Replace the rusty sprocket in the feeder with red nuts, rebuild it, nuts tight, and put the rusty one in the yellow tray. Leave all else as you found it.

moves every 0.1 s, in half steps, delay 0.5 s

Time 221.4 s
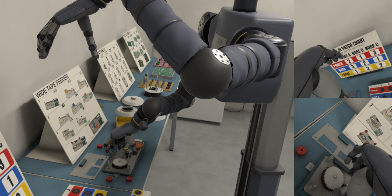C520 R486663531500600500400500508035t515512611i515581613m506544574r490540566l479539559e548624600 L458547450500600500599500511096t515512623i521394624m504394625r487393622l472396602e531541404

R501502502i500503498m500500501r500500501l500500501
R501506502
R500514500
R500520500
R500522500
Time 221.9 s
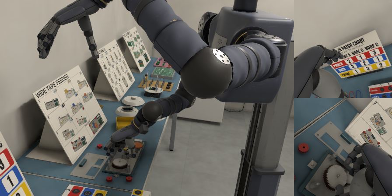C520 R486663530500600500400500508026t515518609i516575612m506544572r490540564l479539558e548624600 L458547450500600500599500511096t515512623i521394624m504394625r487393622l472396602e531541404

R500522500
hold
R500504500
R500500500
hold
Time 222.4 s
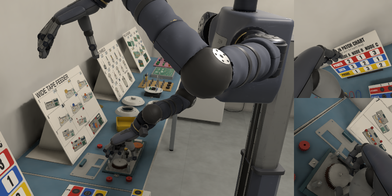C520 R486667531500600500400500509034t515513609i515580610m506544574r490540566l478539560e549624600 L458547450500600500599500511096t515512623i521394624m504394625r487393622l472396602e531541404

Rt501504497i501496497
Rt501505497i501495497
Rt501505498
Rt500502500i500501500
R500500500t500502500i500499500m500500499r500500499l501500499
Rt500503499i500497499m500500497r500500497l501500497
hold
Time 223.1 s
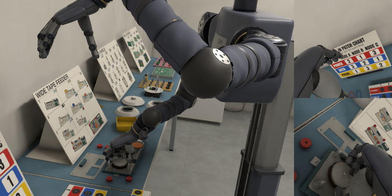C520 R486669531500600500400500508029t516516607i516577608m506544574r490540566l478539560e550624600 L458547450500600500599500511096t515512623i521394624m504394625r487393622l472396602e531541404

Rt500505499i501495499m500500497r500500497
Rm500500497r500500497l500500498
Rt500505499i501495499m500500497r500500497l500500498
R500500500m500500497r500500497l501501498
R500492500m500500497r500500497l501501498
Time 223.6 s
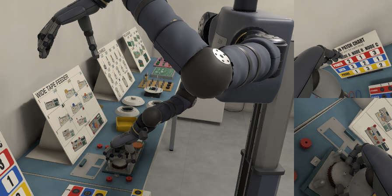C520 R486669531500600500400500508028t516518607i516577608m506544572r490540564l479539558e550624600 L458547450500600500599500511096t515512623i521394624m504394625r487393622l472396602e531541404

R500484500
R500480500500502500500m500500497r500501498l500500498
R500476500e492498502
R500460506500502500500e489496505
R497452518500504500500m500501498r499501498l500501498e493496510
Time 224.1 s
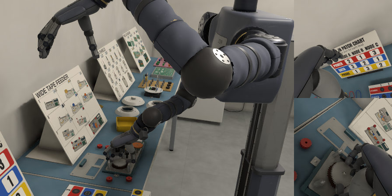C520 R486669531500600500400500508027t516518607i516577608m506544568r490540560l479540555e550624600 L458547450500600500599500511096t515512623i521394624m504394625r487393622l472396602e531541404

R494466545500506500500e501492533
R494488574e511486559
R495498591500504500500r500502499l500501499e517482574
R493500591500506500500e518478572
R492504581500506500500e518476563
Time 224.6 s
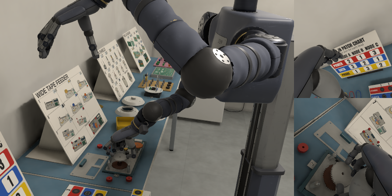C520 R486661531500600500401500510027t516518607i516577608m506544564r491541558l479540553e548624601 L458547450500600500599500511096t515512623i521394624m504394625r487393622l472396602e531541404

R492506569500504500500
R496516543500504500500
R499522519
R500516506
hold
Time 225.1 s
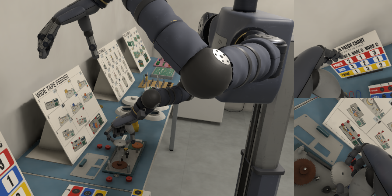C520 R484658553500600500401500515028t516518607i516577608m506545563r490543556l478542551e552618619 L458547451500600500599500511096t515512623i521394624m504394625r487393622l472396602e531541404

hold
hold
R500502500
R500506500
R500510500
